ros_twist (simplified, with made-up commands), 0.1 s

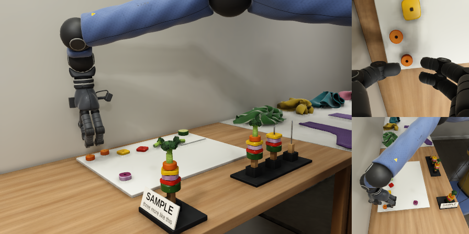R 1032 -18 62, -4 2 -100, -88 48 4, 33, tips 0 -29 159, 15 27 160, -15 27 160. Camera 291 642 349, 53 -82 -21, -85 -53 -4

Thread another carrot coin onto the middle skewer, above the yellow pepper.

twist: {linear: {x: 0.013, y: 0.008, z: -0.040}, angular: {x: 0.00, y: 0.00, z: 0.00}}
gripper: {position: 0.033}
thumb: {thumb_x: 0.000, thumb_y: 0.000, thumb_z: 0.000}
index: {index_x: 0.000, index_y: 0.000, index_z: 0.000}
middle: {middle_x: 0.000, middle_y: 0.000, middle_z: 0.000}
